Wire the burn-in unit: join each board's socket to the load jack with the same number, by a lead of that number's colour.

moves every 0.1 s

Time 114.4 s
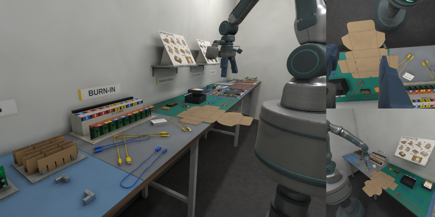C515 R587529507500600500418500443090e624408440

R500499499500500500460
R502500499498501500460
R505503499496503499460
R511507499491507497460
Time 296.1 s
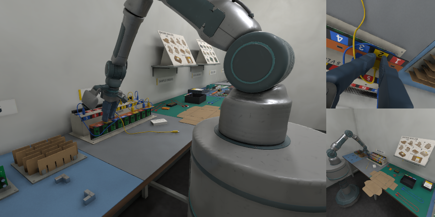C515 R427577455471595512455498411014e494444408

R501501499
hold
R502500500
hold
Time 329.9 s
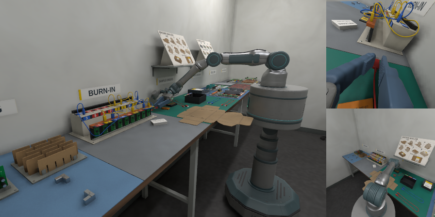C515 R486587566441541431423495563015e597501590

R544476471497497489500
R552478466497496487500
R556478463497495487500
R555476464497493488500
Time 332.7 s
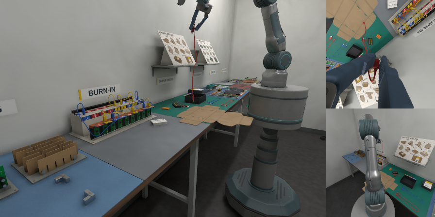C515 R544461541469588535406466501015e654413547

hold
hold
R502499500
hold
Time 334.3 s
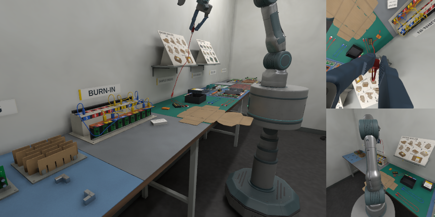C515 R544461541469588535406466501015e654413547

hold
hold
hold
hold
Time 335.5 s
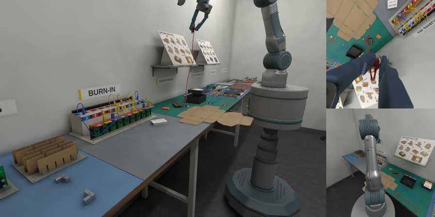C515 R544461541469588535406466501015e654413547

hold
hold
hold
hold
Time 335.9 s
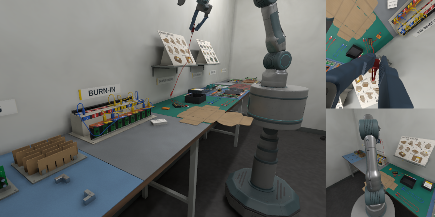C515 R544461541469588535406466501015e654413547

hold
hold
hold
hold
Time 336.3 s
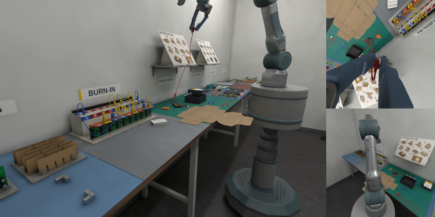C515 R544461541469588535406466501015e654413547

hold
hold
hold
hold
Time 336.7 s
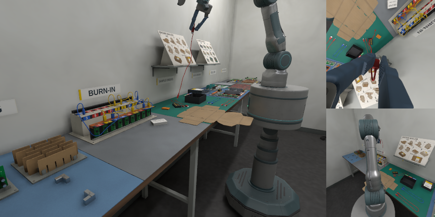C515 R544461541469588535406466501015e654413547

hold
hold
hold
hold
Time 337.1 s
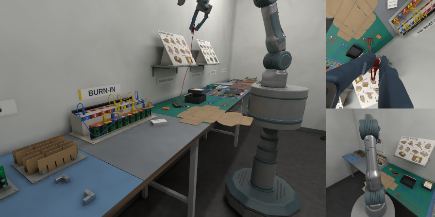C515 R544461541469588535406466501015e654413547

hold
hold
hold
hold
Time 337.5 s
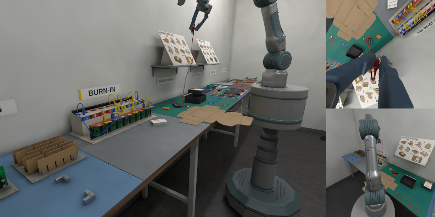C515 R544461541469588535406466501015e654413547

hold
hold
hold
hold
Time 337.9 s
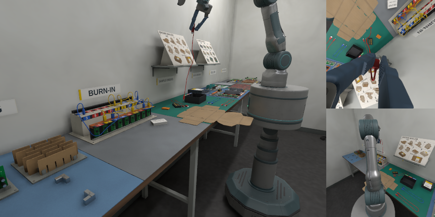C515 R544461541469588535406466501015e654413547

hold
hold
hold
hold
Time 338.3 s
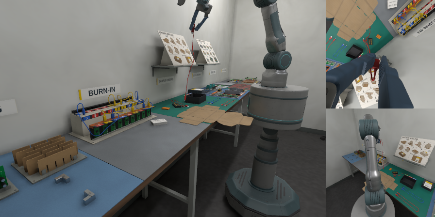C515 R544461541469588535406466501015e654413547

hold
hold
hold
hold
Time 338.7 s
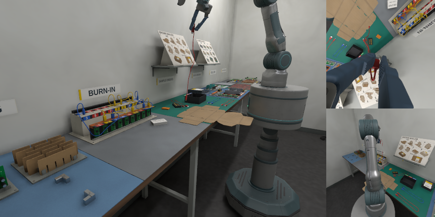C515 R544461541469588535406466501015e654413547

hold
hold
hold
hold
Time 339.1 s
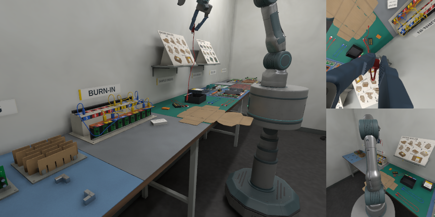C515 R544461541469588535406466501015e654413547

R506499504501501499500
R512501509
R521503518501502498500
R529505527501504496500
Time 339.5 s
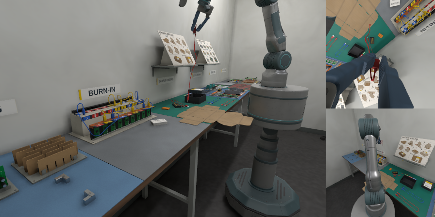C515 R548462545471588537405468503015e658412549

R538508536501506494500
R545511542501507493500
R548511545501508493500
R548510544502508494500
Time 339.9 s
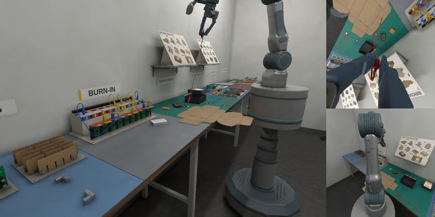C515 R565467562482590540404476511015e670408555

R541509538502508494500
R534507531501507495500
R523505521501505497500
R515502513501503498500
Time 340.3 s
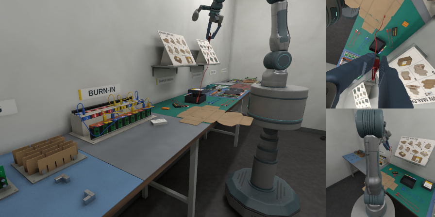C515 R579471575492590542404482520015e678406558

R508500506500502499500
hold
hold
hold
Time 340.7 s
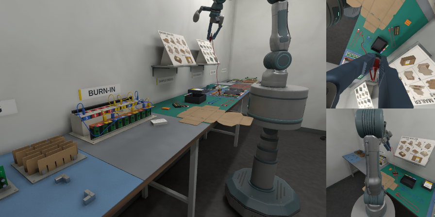C515 R581471577493590542404483522015e679406558

hold
hold
hold
B497503500
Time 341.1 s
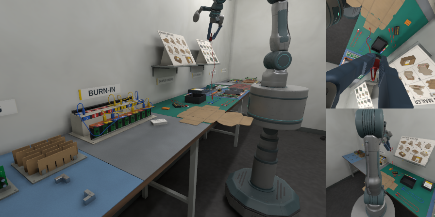C515 R581471577493590542404483522015e679406558

B490511500
B480523500
R502498496501500500500 B471534500
B465540500
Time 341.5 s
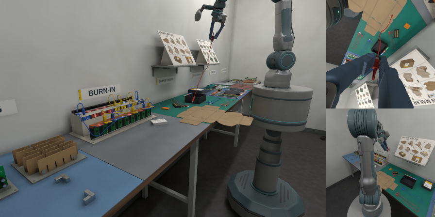C515 R583471566493591542404483522015e681406547

B463542501
B465540501
R501499502 B470535500
B478525500
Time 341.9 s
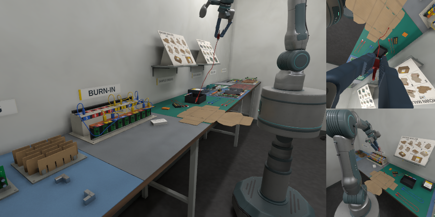C515 R585471543494590543404483521015e683406525

B489513500
B497507500
B500511500
B501522500
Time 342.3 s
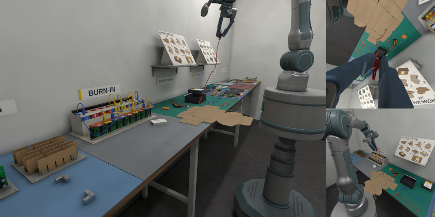C515 R585471539493590542404483522015e683406519

B501534500
B500544500
B500552500
B500558500
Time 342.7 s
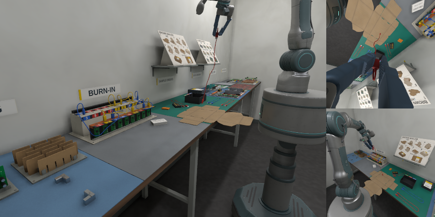C515 R575471524493590543404483522015e673406505

B501563500
B501567500
B501569500
B500569500
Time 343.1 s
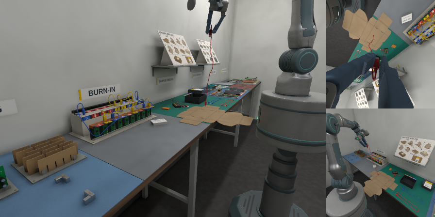C515 R559471501494590543404483522015e657406482

B500567500
B500562500
B501556500
B501549500
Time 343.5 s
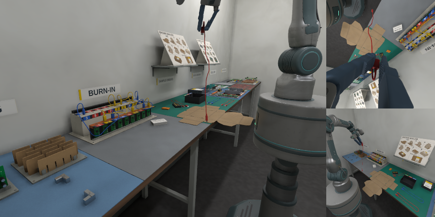C515 R544471478494590543404483522015e643406460

B500541500
B500531500
B500520500
B501509500
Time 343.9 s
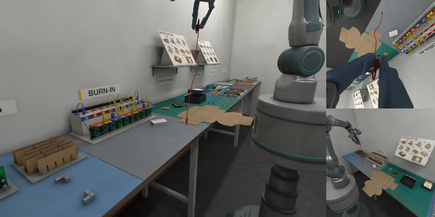C515 R536471467494590543404483522015e635406448

B505507500
B514514500
B524526500
B533536500
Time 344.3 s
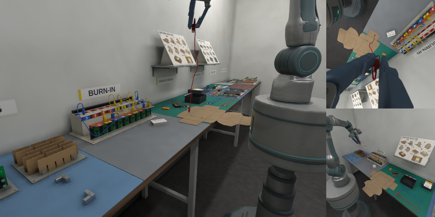C515 R530471465493590542404482521015e627406446

B537541500
B538542500
B535539500
B529532500
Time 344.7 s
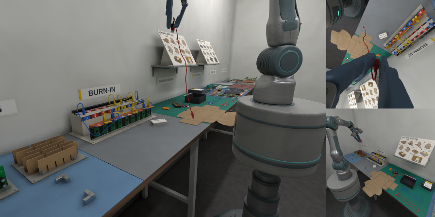C515 R506471459494590543404483522015e604406440

B520522500
B509510500
hold
hold
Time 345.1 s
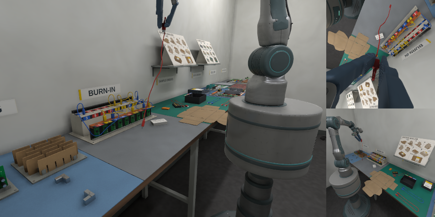C515 R499471457494590543404483522015e598406439

hold
hold
hold
hold
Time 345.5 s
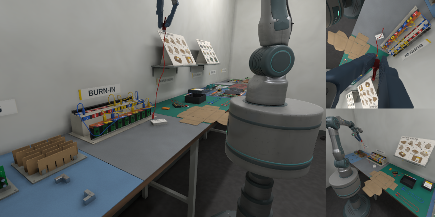C515 R499471457494590543404483522015e597406438

hold
hold
R501503498
R501508495500499499500
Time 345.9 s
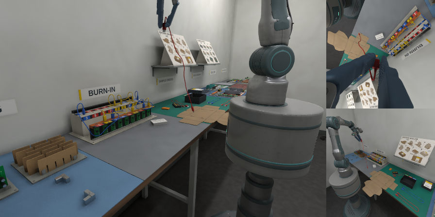C515 R499472457493590543404483522015e597406438

R501516490500497499500
R500524486500495498500
R499532481500494498500
R498539478500493498500
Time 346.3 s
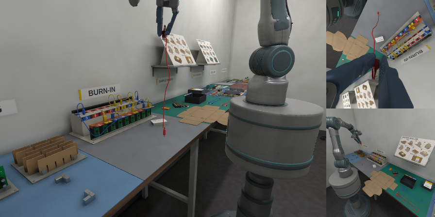C515 R498482451493590543402486516015e594406437

R495543476500490498500
R490545476500486498500
R484547477500482499500
R478549479499479499500
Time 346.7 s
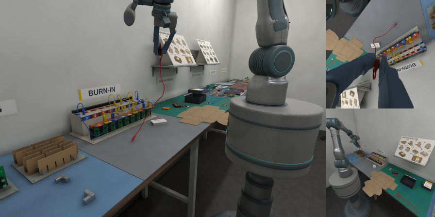C515 R493501441488590542401489496015e587408434

R472549482499477500500
R465548486499475500500
R459547490499475500500
R454546495498476500500
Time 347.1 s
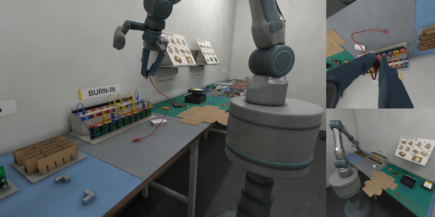C515 R479523435476590536408490463015e572413431

R450544500498476500500
R447542504498477501500
R445539509499478501500
R444537513499479501500
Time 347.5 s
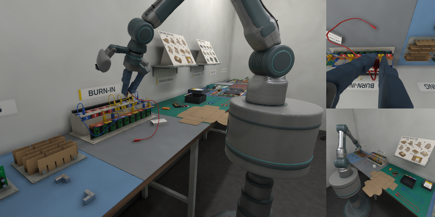C515 R457542435467591524425490435015e552424431

R443535516499480501500
R443533518499482502500
R447530517500484503500
R452527515501486503500
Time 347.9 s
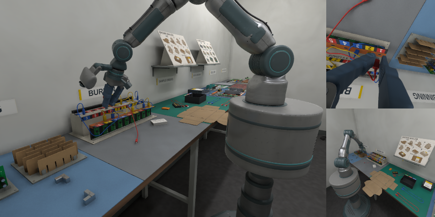C515 R433557441462591514444489418015e534441437

R463523512501489503500
R474520509500492503500
R486515506
R494511503
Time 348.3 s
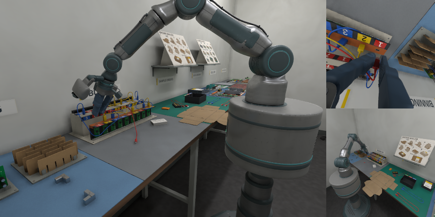C515 R421567445458590509455488411015e525452440

R498508501
R500507501
R501504501
R501501501
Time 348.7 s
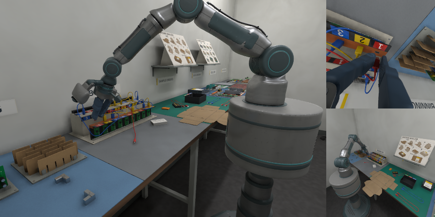C515 R420571445458590509455488411015e524455440

hold
hold
R502498500500499500500
hold
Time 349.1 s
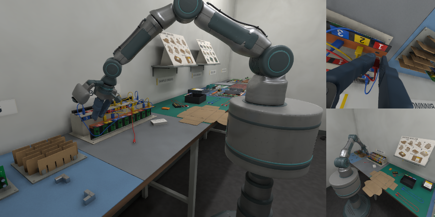C515 R420571445458590509456488411015e524455440

R501498500500500500500
hold
hold
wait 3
R503499500
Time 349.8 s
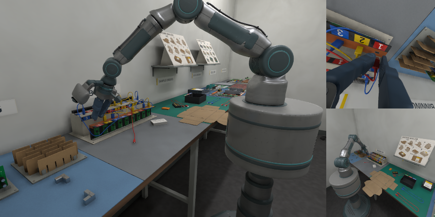C515 R420571445458590509455488411015e524455440

R505500499
R506500498
R506500498
R505502498
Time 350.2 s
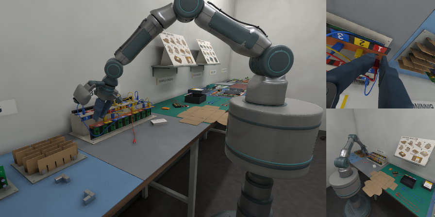C515 R422572444458590509455488411015e524454440

R504503499
R502503500
R501503500
R500503501
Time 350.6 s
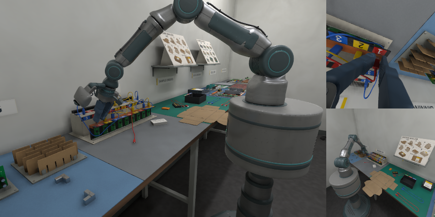C515 R422574444458590509455488411015e524455439

R499502501
R498502501
R499501500
R501500499
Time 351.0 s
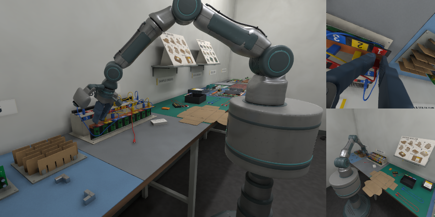C515 R421575444458590509455488411015e523457440

R503500500
R504501502
R503501501
R502502500
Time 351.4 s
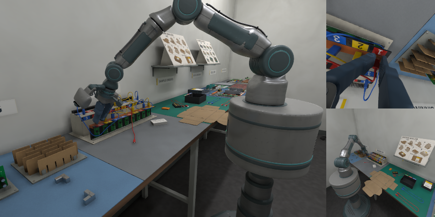C515 R421575444458590509456488411014e523457440

R502504500
R502505500
hold
hold
R501506501
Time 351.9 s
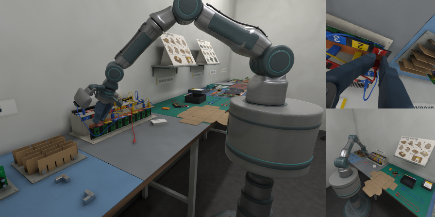C515 R421575444457590510455488411014e523457440

R500506501
R500506500
R501507499
R502507499
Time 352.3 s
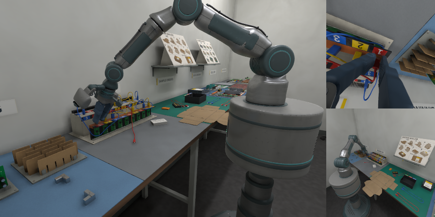C515 R421575444457590510455489411014e522457439

R504508499
R504508500
R503509501
R502509501
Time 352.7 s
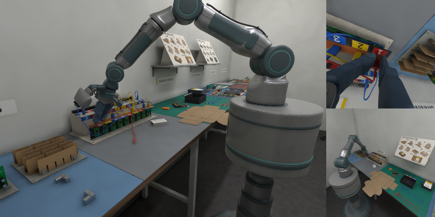C515 R421575444457590510456488411014e523457440

R501509500
R501510500
hold
R502511500
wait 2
